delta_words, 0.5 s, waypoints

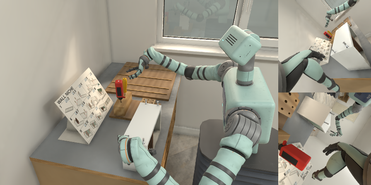R -70 629 1234, -91 34 -24, 25 0 -97, 64, tips 12 1 104, 20 78 106, 5 78 105. L -69 677 654, -10 97 24, 34 26 -90, 81, tips 12 10 103, 20 -89 104, 5 -90 106. Base. Camera 912, -1 52 85, 100 2 0

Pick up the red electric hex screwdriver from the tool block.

R down 87 near 1 tipaway 0 open 1t500500500i500500500m500500500 L left 1 away 1 tipaway 0t500500500i500500500m500501500 B500500500
